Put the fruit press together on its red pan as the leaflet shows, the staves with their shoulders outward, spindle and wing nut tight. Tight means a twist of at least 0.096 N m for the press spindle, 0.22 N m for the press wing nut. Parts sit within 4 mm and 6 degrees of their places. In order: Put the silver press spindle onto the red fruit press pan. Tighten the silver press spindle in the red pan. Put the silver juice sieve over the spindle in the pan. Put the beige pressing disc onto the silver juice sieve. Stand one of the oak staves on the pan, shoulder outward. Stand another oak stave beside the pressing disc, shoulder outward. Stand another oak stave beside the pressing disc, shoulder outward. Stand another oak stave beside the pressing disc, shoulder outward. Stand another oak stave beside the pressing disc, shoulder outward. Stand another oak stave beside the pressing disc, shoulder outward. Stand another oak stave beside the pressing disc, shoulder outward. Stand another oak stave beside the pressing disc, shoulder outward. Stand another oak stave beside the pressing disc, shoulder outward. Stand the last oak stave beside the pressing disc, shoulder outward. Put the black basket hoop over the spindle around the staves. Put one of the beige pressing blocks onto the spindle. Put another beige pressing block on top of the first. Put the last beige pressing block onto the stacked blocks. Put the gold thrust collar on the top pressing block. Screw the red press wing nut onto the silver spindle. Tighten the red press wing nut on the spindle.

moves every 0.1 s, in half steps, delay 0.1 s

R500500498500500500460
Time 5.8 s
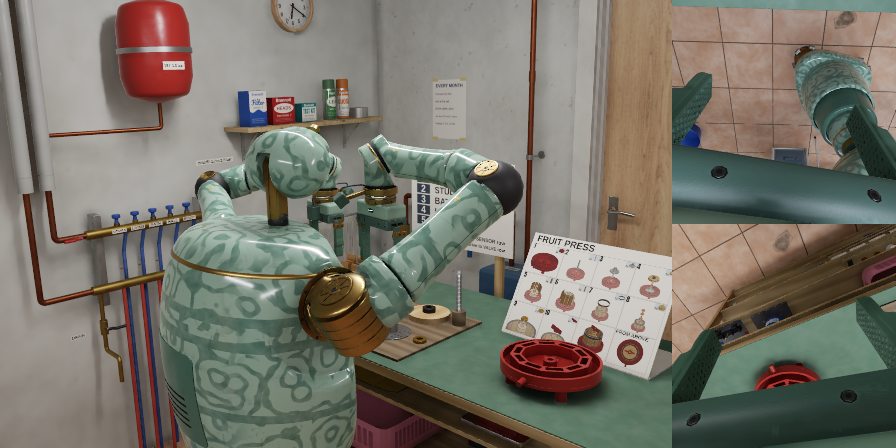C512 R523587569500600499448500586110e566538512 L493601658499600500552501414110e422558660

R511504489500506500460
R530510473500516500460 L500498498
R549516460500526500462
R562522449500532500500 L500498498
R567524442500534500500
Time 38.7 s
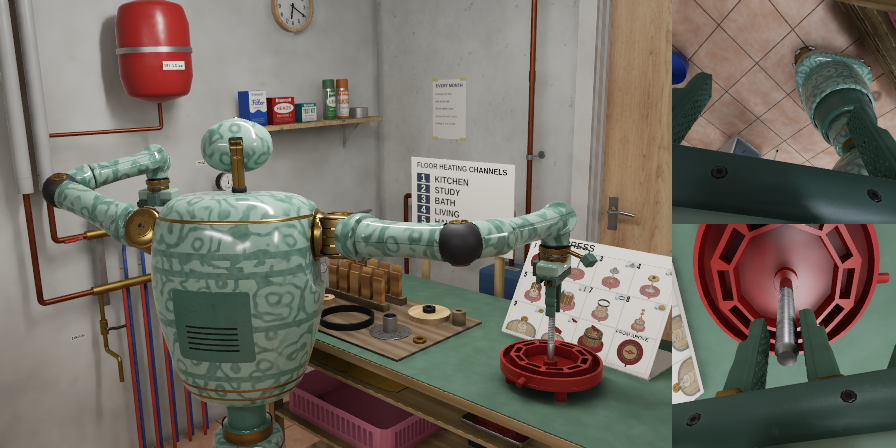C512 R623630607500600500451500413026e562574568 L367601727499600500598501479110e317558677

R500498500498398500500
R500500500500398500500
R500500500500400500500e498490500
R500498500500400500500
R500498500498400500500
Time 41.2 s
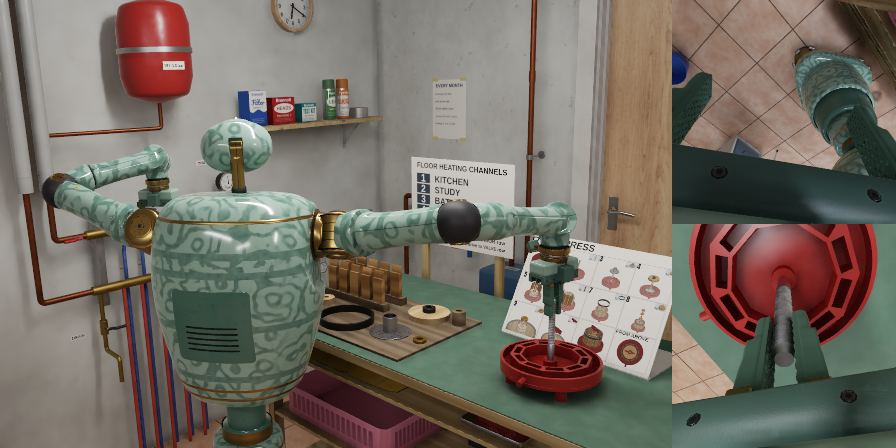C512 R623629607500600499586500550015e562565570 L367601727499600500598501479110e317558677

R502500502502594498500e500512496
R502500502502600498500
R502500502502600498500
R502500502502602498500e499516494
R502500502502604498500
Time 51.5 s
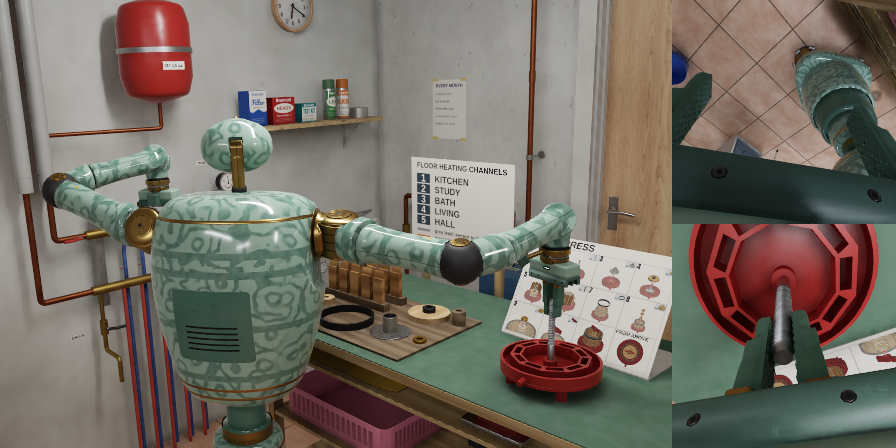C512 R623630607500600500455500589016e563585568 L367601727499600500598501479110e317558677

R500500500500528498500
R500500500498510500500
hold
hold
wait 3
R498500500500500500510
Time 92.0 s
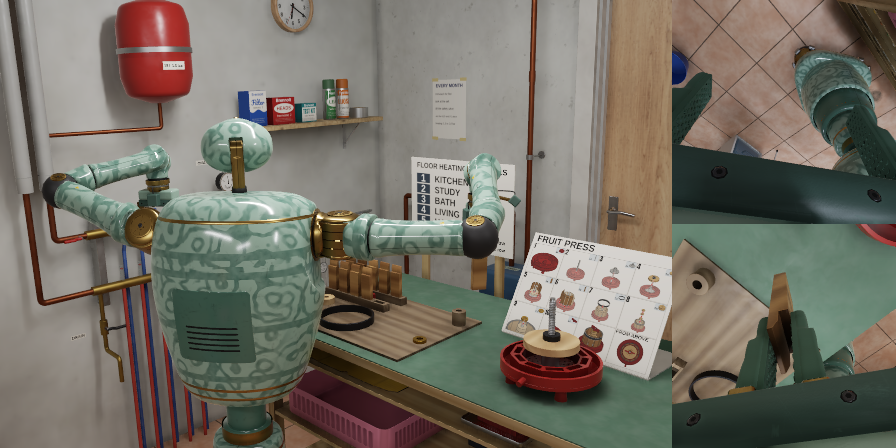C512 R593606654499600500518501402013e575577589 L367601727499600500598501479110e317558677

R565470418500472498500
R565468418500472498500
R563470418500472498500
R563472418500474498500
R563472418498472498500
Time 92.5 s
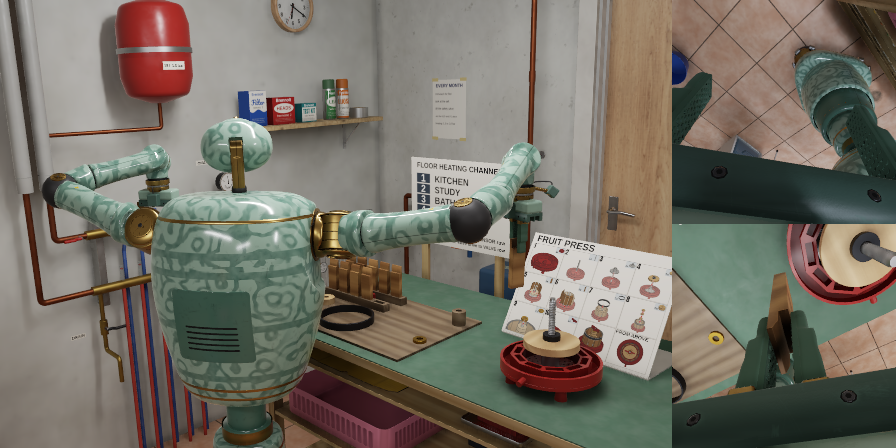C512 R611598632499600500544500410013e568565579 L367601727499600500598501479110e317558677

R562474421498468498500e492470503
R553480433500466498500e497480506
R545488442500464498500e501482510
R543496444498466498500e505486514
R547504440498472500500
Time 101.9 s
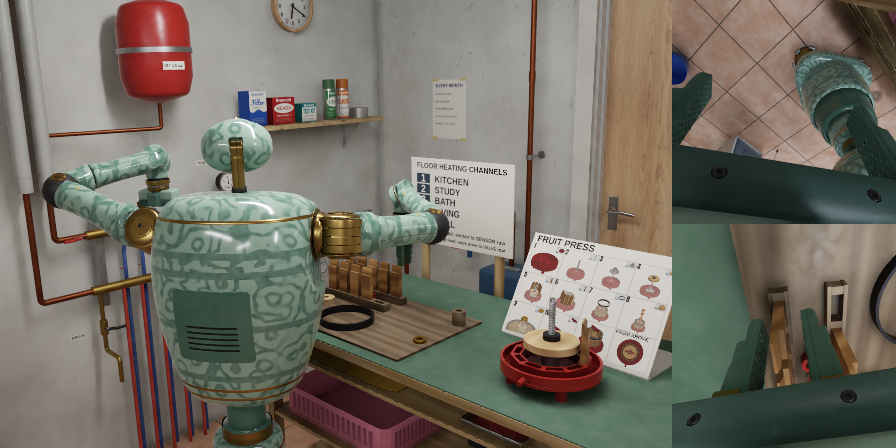C512 R549635739500600499434499425028e562589667 L367601727499600500598501479110e317558677

R474506544502514500500
R490502521502506500500
hold
hold
hold
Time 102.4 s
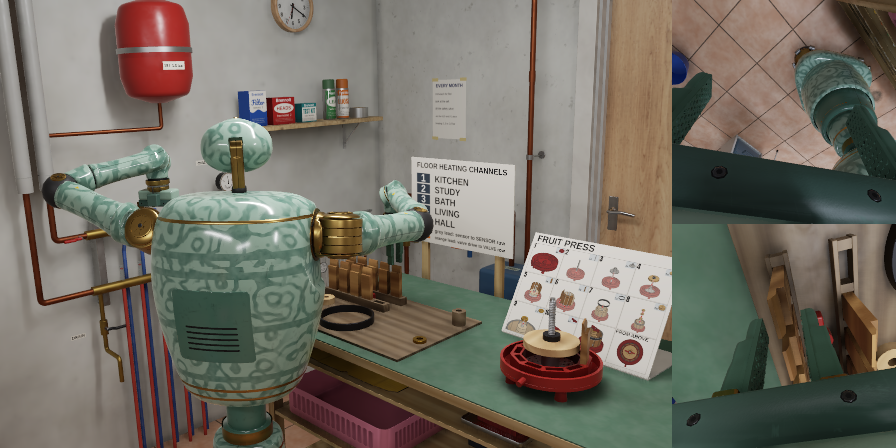C512 R544636747500600499427500432028e553589676 L367601727499600500598501479110e317558677

R504518500
R506538501502500500500
R506546499
R504544498
R500528498
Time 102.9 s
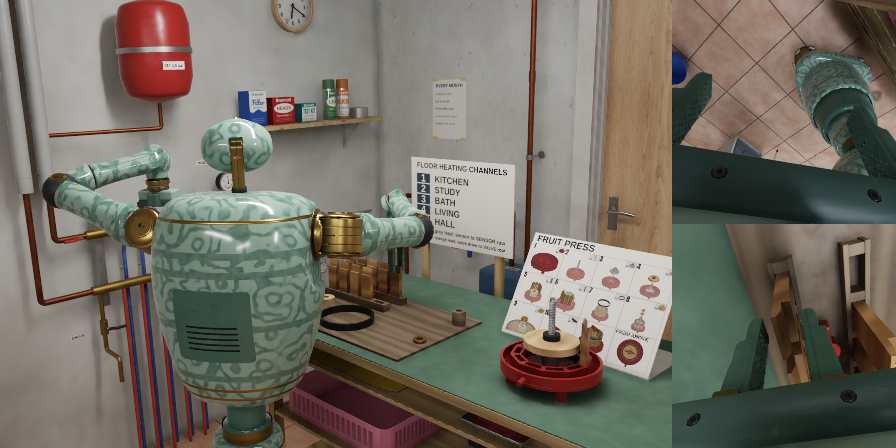C512 R545645747500600500427500432028e553593676 L367601727499600500598501479110e317558677

hold
hold
R500498500500500498472
hold
R500498498500500500500
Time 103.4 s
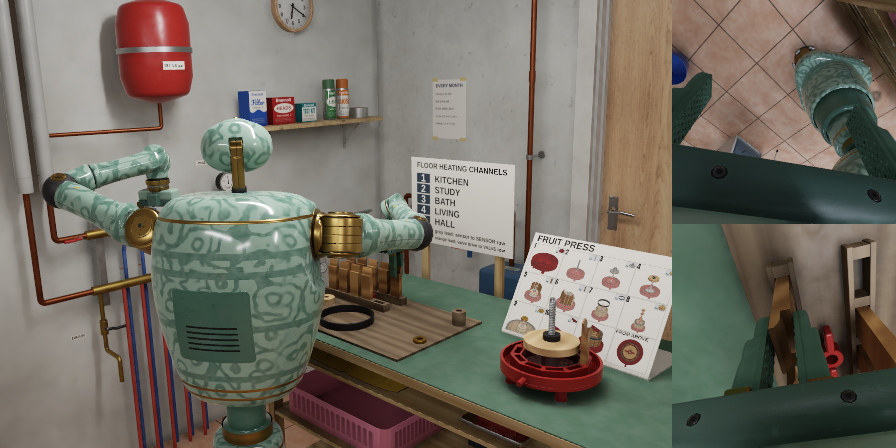C512 R545647747501600500427501432014e553595675 L367601727499600500598501479110e317558677

hold
R502500500
hold
R502494500
R502472500
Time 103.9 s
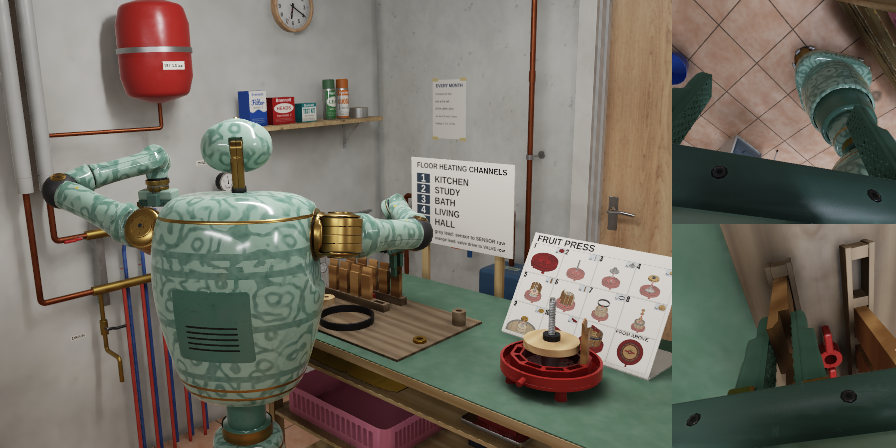C512 R545647747500600500427500432013e553595675 L367601727499600500598501479110e317558677

R502452500
R500464500
hold
R500498500
hold
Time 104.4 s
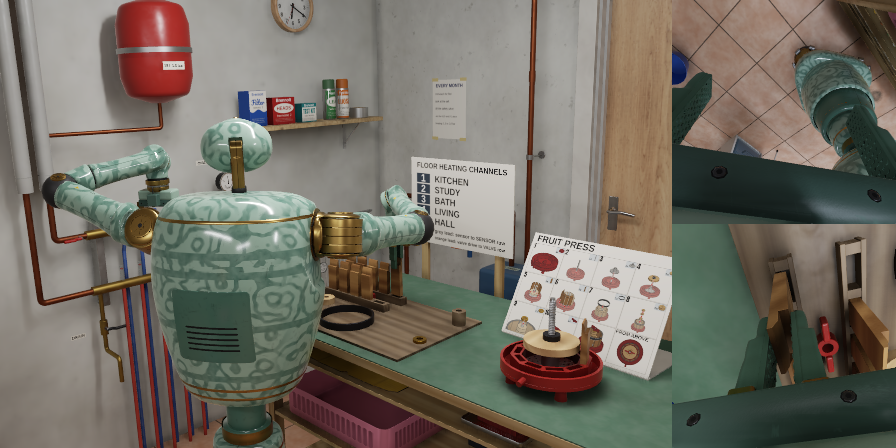C512 R545640747501600500427501432013e554591676 L367601727499600500598501479110e317558677

R502494496
R511478483500494502500
R521464466500486502500
R530466453500482502500
R534476451498478500500
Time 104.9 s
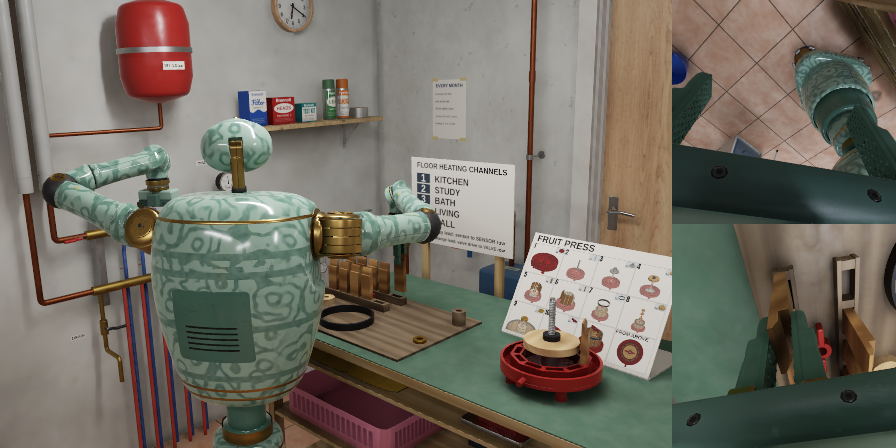C512 R548635742500600501432501427013e558589672 L367601727499600500598501479110e317558677

R529484457498470500500
R523488464498466500500
R532488455498464500500
R541486440500464500500
R548484432500464500500
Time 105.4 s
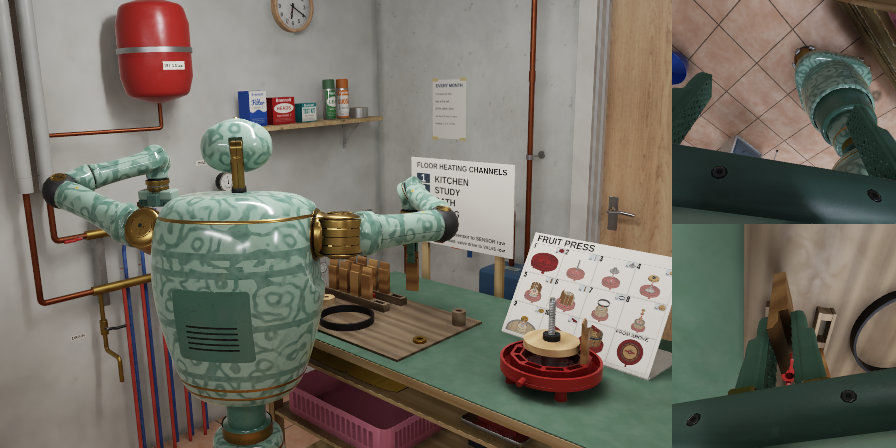C512 R557631730500600500457500410013e567586661 L367601727499600499598501479110e317558677

R550484428498462500500
R550484428498464500500
R550484428500464500500
R550482428500464500500
R552482425498464500500
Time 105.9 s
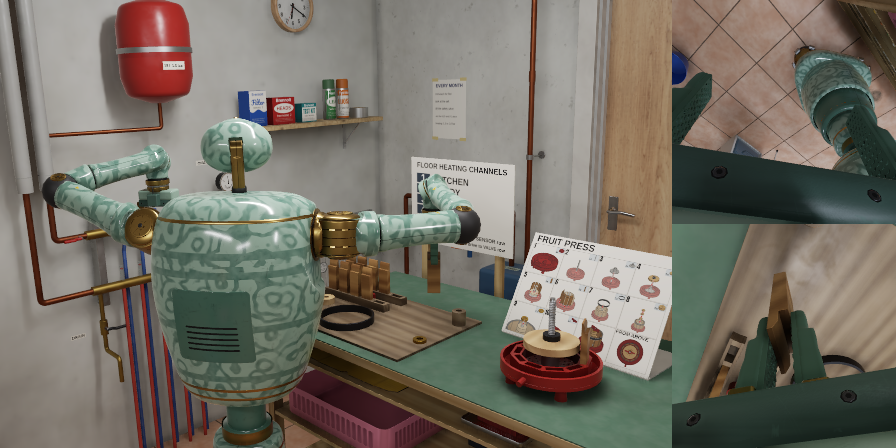C512 R571627710500600500492500400013e577582640 L367601727499600500598501479110e317558677

R552484425498464500500
R550484428498464500500
R550484428498464500500
R552482425500464500500
R552484425500464500500
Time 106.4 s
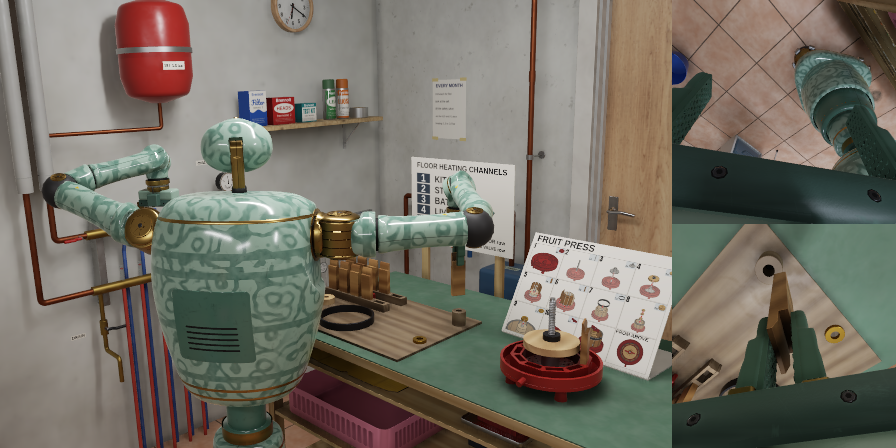C512 R585622689500600500527500404013e580579621 L367601727499600500598501479110e317558677

R550484428498464500500
R550484428498464498500
R550484428500462498500
R550484428500462500500
R550484428498464500500
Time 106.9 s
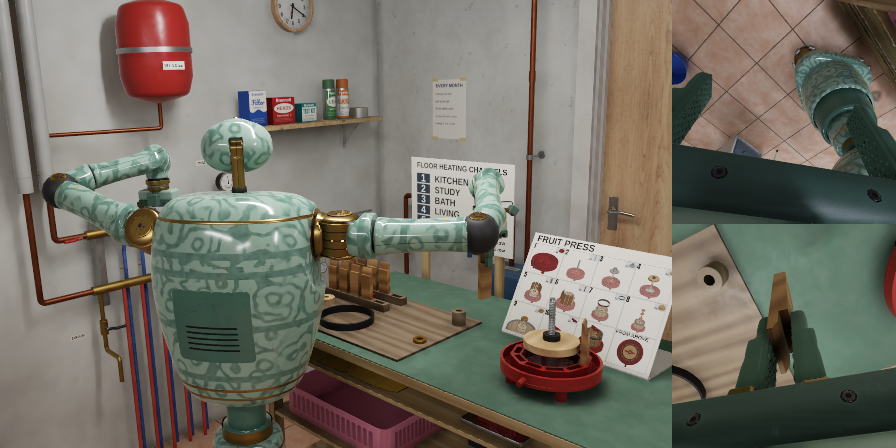C512 R600618669500600500559500419013e579579603 L367601727499600500598501479110e317558677

R550484428498464500500
R550484428500462500500
R550484428500464498500
R550484426500464498500
R550484426500462500500
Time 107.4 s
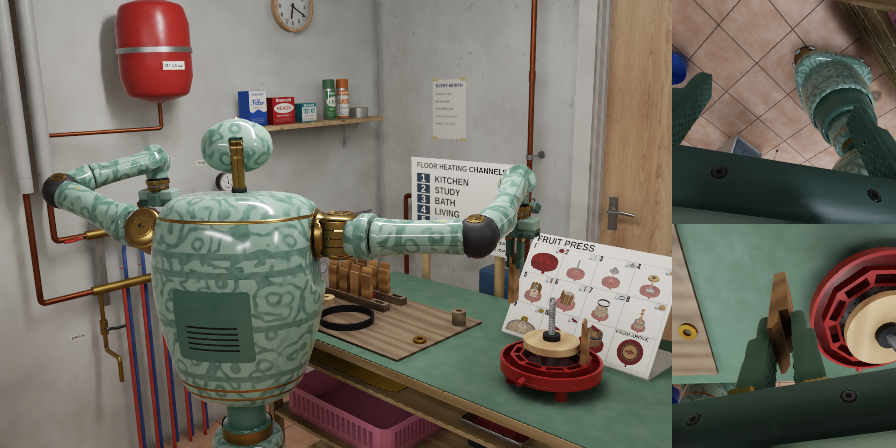C512 R614614649500600500583500444013e576578592 L367601727499600500598501479110e317558677

R552484425498462500500
R550484428498462498500
R550484428500464498500
R550484428500464498500
R550484428500462498500
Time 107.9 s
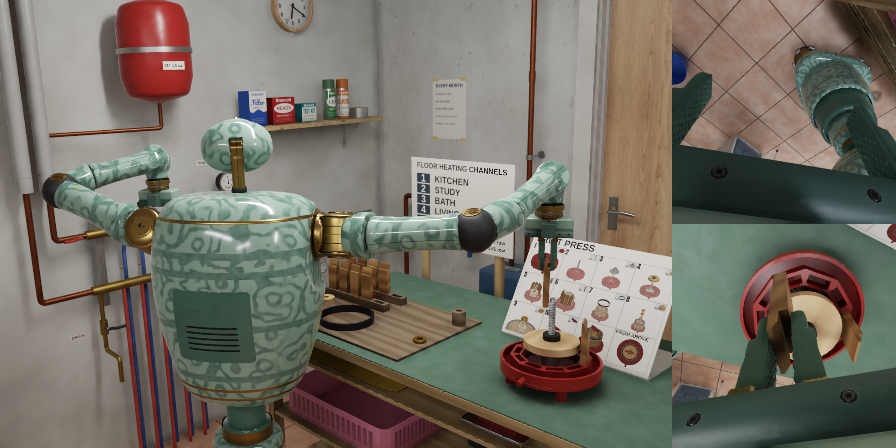C512 R628609629500600500597500477013e573573586 L367601727499600500598501479110e317558677

R550484428500462500500e499488506
R546486430500464500500e503484514
R539490442498470498500e503480516
R531490459498478498500
R516494479
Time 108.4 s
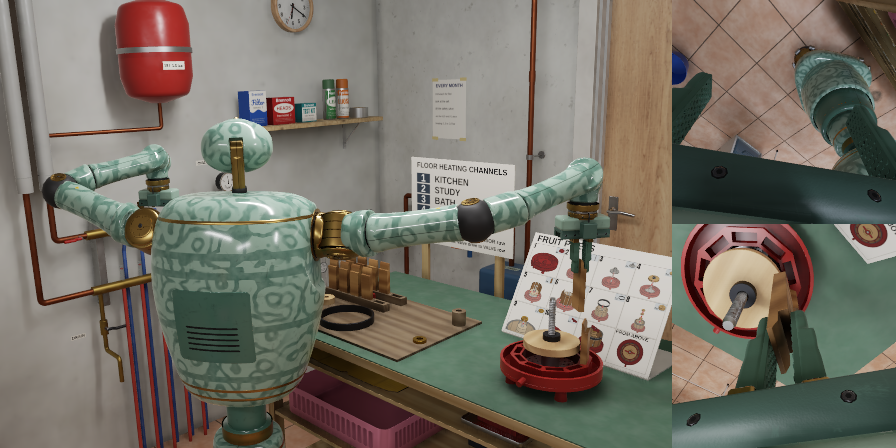C512 R641605611501600500600499509013e573568588 L367601727499600500598501479110e317558677

R505500494
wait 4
R498498500
hold
R498500500
hold
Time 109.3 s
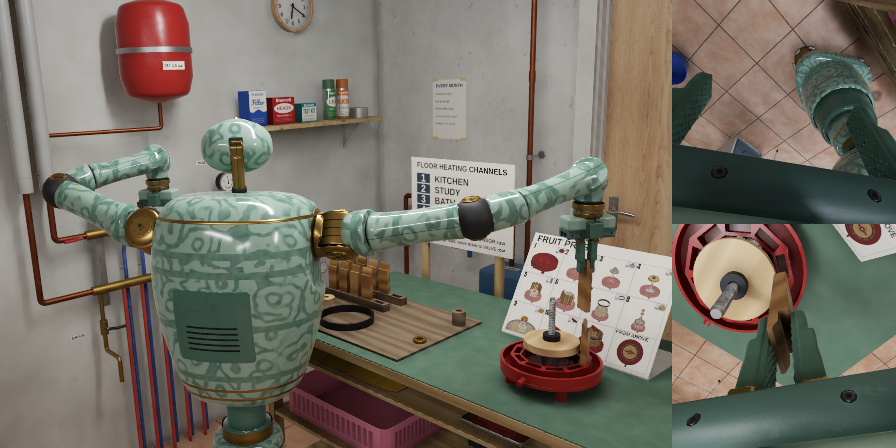C512 R642605609501600500599499512013e574567590 L367601727499600500598501479110e317558677

hold
hold
R502530500502498498500
R502562500
R502572500
